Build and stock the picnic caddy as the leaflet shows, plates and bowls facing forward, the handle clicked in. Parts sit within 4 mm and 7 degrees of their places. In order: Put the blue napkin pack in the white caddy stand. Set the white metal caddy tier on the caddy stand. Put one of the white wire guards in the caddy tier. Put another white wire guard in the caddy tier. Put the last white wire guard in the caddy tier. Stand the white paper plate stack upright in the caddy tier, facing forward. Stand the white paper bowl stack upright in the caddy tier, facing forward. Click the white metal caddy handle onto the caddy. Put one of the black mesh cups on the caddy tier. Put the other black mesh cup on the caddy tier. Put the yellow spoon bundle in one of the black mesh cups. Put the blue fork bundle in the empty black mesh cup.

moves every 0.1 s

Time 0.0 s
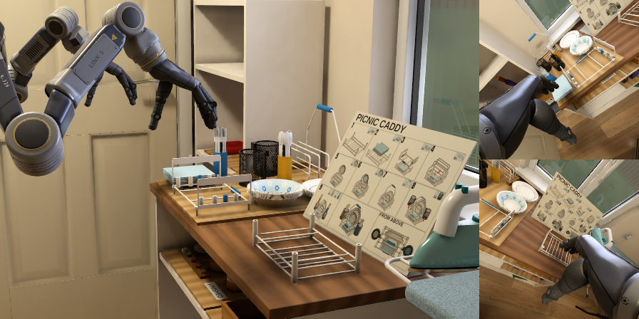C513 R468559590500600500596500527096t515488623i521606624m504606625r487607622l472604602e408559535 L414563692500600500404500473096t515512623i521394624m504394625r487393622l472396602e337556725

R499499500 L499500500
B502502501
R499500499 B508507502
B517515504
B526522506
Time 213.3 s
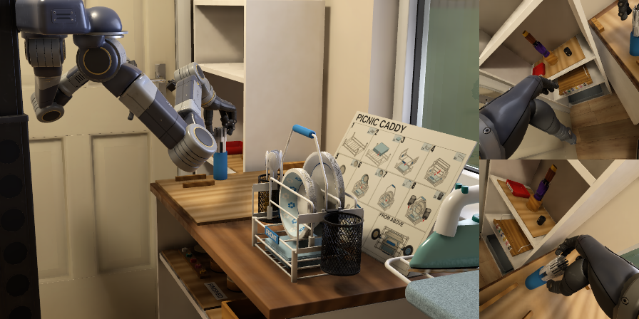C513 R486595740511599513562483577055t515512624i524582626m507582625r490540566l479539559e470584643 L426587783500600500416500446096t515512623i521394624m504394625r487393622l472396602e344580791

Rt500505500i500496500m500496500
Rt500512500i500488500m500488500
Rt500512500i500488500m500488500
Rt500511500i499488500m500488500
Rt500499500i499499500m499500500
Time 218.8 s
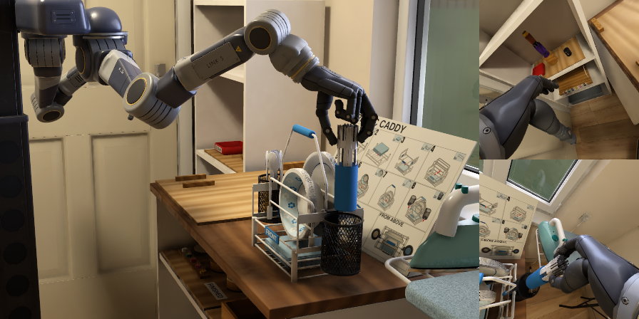C513 R546558546516599497597483482035t515521624i524570626m506571625r490542556l478542551e454547585 L427587783500600500416500446096t515512623i521394624m504394625r487393622l472396602e344580791

R497505499
hold
hold
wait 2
R498498501
R498498502
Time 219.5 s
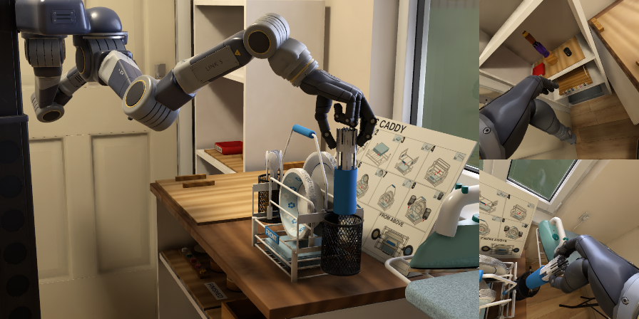C513 R546559546516599497597483482035t515521624i524570626m506571625r490542556l478542551e453548585 L427587783500600500416500446096t515512623i521394624m504394625r487393622l472396602e344580791

hold
hold
hold
R498504500
R497511500500500501500
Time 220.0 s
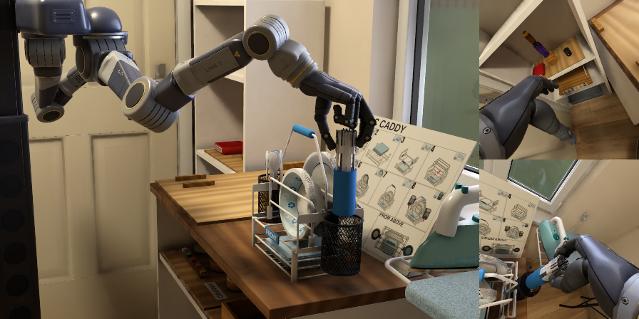C513 R546560546516599497597484482035t515521624i524570626m506571625r490542556l478542551e453549585 L427587783500600500416500446096t515512623i521394624m504394625r487393622l472396602e344580791

R497522499
R498530500
R498535500
R499535500e493518504
R499530501
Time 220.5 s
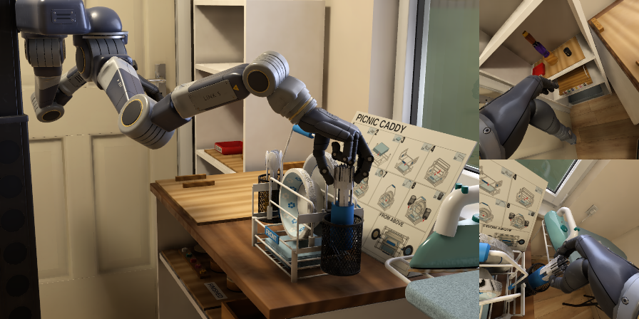C513 R546578546515599497597484482035t515521624i524570626m506571625r490542556l478542551e451558587 L427587783499600500416500446096t515512623i521394624m504394625r487393622l472396602e344580791

R498524501
R498516501
R499510500
hold
hold
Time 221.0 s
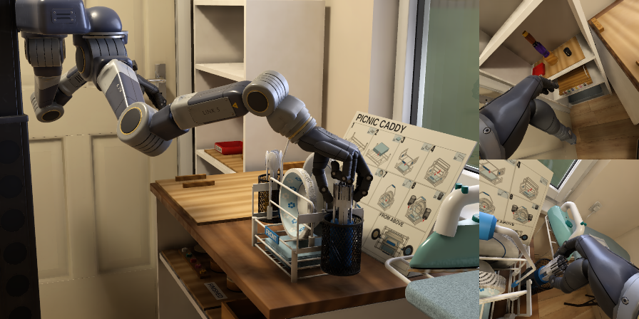C513 R546585546515599497597484482035t515521624i524570626m506571625r490542556l478542551e450562588 L427587783500600500416500446096t515512623i521394624m504394625r487393622l472396602e344580791

hold
R498501501
R498503502
R499503501
hold
hold
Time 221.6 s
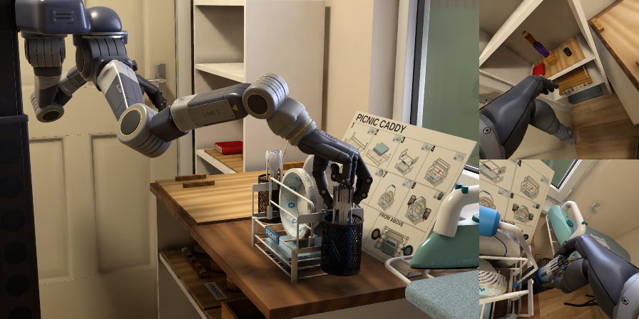C513 R546586546515599497597484482036t515520624i524571626m506572625r490542556l478542551e449563588 L427587783500600500416500446096t515512623i521394624m504394625r487393622l472396602e344580791

hold
Rt501508499i500496499m500497499
Rt500499500i500499500m500499500
Rt500498500i500502500m500501500
Rt500498500i500503500m500503500
Rt500497500i500504500m500504500
Rt500493500i500509500m500508500r500499502l500499501
Ri500509500m500507500r500497503l500499503
Ri500506500r500499506l500499503
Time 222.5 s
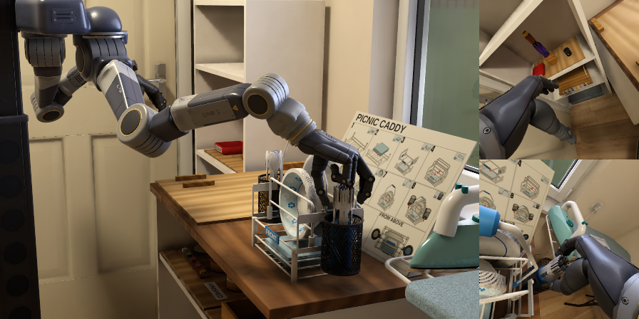C513 R546586546515599497597484482052t514513624i524580626m506580625r490541558l478541552e449563588 L427587783500600500416500446096t515512623i521394624m504394625r487393622l472396602e344580791

Rt501499500r500500504l501499506
Rr500500503
R498495501r500500502l501499504
R498489501r500500502
R498479500r500500502
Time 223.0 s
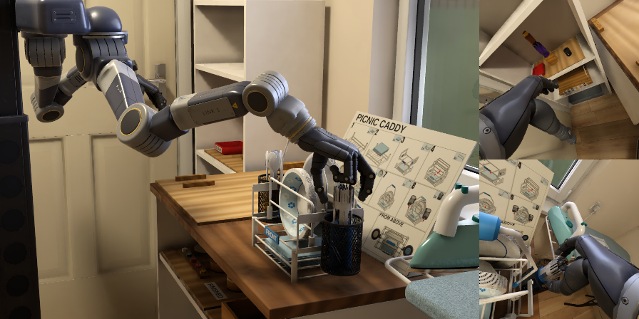C513 R546584547515599497597484482055t515512624i524582626m506582625r490540563l479539559e449562588 L427587783500600500416500446096t515512623i521394624m504394625r487393622l472396602e344580791

R498468500r500500502l500500501
R494460499r500500502
R486457498
R475460496500500497500e484493489
R464467495499500492500e476511492
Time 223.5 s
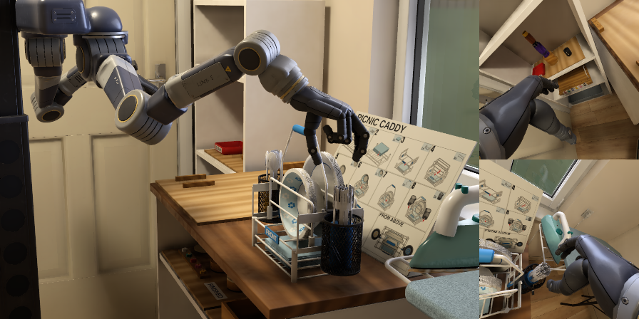C513 R540564546517598497597482482055t515512624i524582626m506582625r490540566l479539560e448555584 L427587783499600500416500445096t515512623i521394624m504394625r487393622l472396602e344580791

R457475492e483517499
R457480489501500502500e497507502
R462485490501500506500e505498501
R468489492501499505500e507498502
R476492494501499504500e508498503
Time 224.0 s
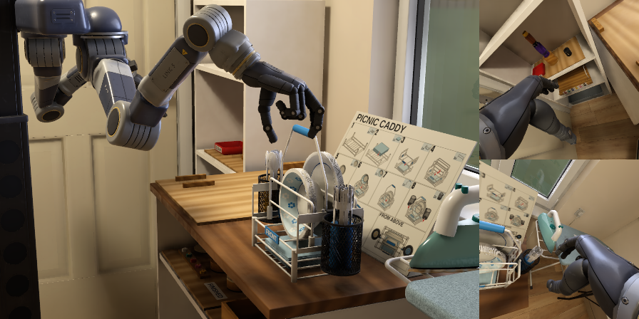C513 R520554541517598497597482482055t515512624i524582626m506582625r490540566l479539560e444560584 L427587783500600500416500446096t515512623i521394624m504394625r487393622l472396602e344580791

R486496496e505499502
R493498498e502500501
hold
hold
hold
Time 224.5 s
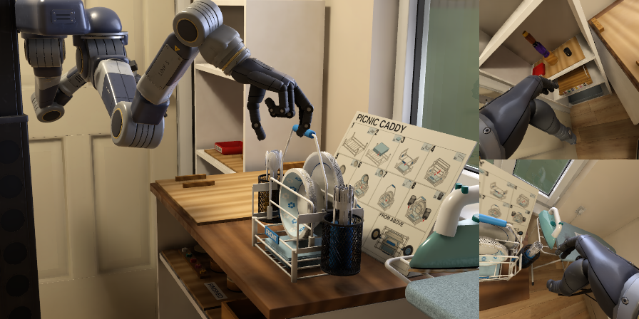C513 R516554540515599498597485483055t515512624i524582626m506582625r490540566l479539560e446559585 L427587783500600500416500446096t515512623i521394624m504394625r487393622l472396602e344580791

hold
hold
hold
hold
hold
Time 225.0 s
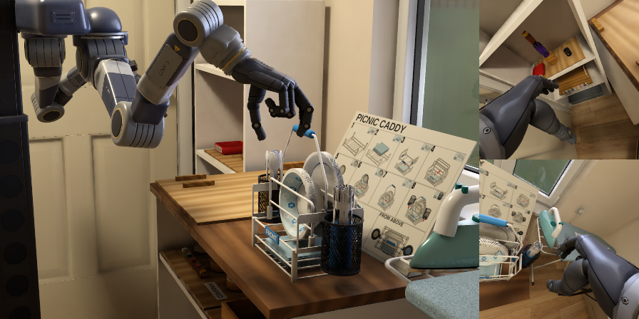C513 R516554540515599498597485483055t515512624i524582626m506582625r490540566l479539560e446559585 L427587783500600500416500446096t515512623i521394624m504394625r487393622l472396602e344580791

done
